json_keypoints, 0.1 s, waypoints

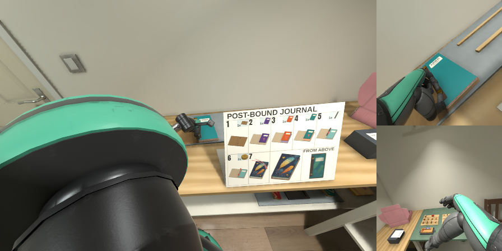R 379 -428 568, 67 43 -60, 67 -70 24, 96, tips 15 -12 123, 21 106 124, 4 106 125, -13 107 122, -28 104 102. L 368 482 27, 14 -4 -99, -67 -74 -7, 3, tips 18 -34 106, 18 -59 107, 7 -43 69, -10 -40 61, -21 -40 55. Base. Head 58 38. Camera 88 72 532, 36 67 -65, 84 -53 -8
{"right": {"points": [298.2, -479.9, 640.0, 340.3, -386.8, 554.3, 417.8, -468.6, 582.1], "thumb": [14.9, -12.0, 123.1], "index": [21.1, 105.6, 124.2], "middle": [3.9, 106.3, 125.3], "ring": [-12.5, 106.7, 121.6], "little": [-28.1, 104.4, 102.2]}, "left": {"points": [350.9, 486.9, 145.9, 360.6, 473.6, 26.5, 375.7, 490.3, 28.0], "thumb": [18.1, -33.5, 105.8], "index": [18.4, -58.8, 107.5], "middle": [6.7, -43.5, 69.1], "ring": [-9.6, -40.1, 61.3], "little": [-20.6, -39.6, 55.4]}, "base": [0.0, 0.0, 0.000], "head": [1.011, 0.663]}

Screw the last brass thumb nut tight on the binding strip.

{"right": {"points": [298.1, -478.3, 640.7, 340.7, -385.6, 554.9, 417.8, -467.7, 583.0]}, "left": {"points": [358.5, 498.7, 145.7, 358.2, 481.3, 26.5, 378.1, 482.7, 27.9], "thumb": [18.1, -38.5, 103.8], "index": [19.4, -51.8, 104.5], "middle": [6.7, -43.5, 64.4], "ring": [-9.5, -40.9, 56.8], "little": [-20.9, -40.4, 52.4]}, "base": [-0.6, 0.2, 0.000], "head": [1.009, 0.662]}
